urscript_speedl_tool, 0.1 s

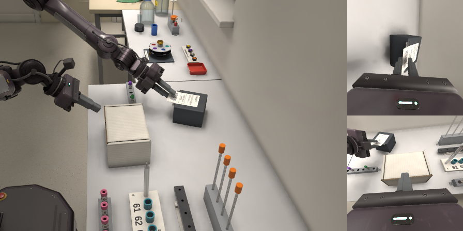R -192 613 823, 77 62 14, 18 0 -98, 0. L 39 691 1038, 82 55 -17, 54 -84 -11, 15. Base. Camera 776, 4 60 79, 100 -7 0

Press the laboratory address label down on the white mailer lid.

speedl(in_tool([0.000, 0.000, 0.000, 0.00, 0.00, 0.00]), a=5) # right
rq_move(255) # right
speedl(in_tool([0.003, -0.002, -0.001, 0.00, 0.00, 0.00]), a=5) # left
rq_move(225) # left
set_base([0.000, 0.000, 0.00])
